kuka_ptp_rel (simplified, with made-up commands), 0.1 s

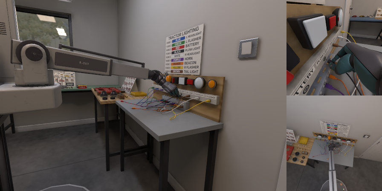R joints -6 83 275 -51 -66 133, 915 -58 898, 62 -10 -77, -16 -99 0, 0, tips 18 42 121, 16 62 122, 7 32 69, -8 29 64, -17 31 56. Torso joints 633. Base. Camera 88 -805 1074, 56 81 -17, 83 -56 2

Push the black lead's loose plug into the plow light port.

PTP_REL {A1 -0.03, A2 0.03, A3 -0.3, A4 0.01, A5 -0.05, A6 -0.01}
SET_thumb({thumb_x -1.2, thumb_y -7.8, thumb_z 5.4})
SET_index({index_x -1.7, index_y 8.5, index_z 4.0})
